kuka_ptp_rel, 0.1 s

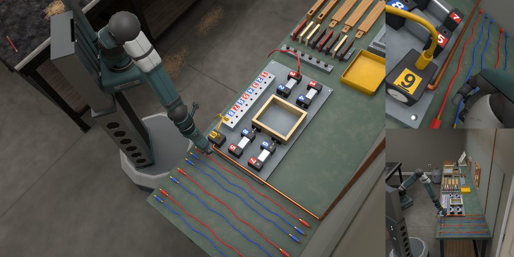R joints 62 39 121 -4 0, 291 -403 871, -10 20 -97, 45 -86 -22, 37, tips 15 11 112, 15 82 114, 6 43 74. Torso joints 694. Base. Camera 327 -1014 2100, -3 50 -87, 96 -22 -16

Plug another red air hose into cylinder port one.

PTP_REL {A1 -0.25, A2 2.29, A3 -3.32, A4 1.03, A5 0.22}
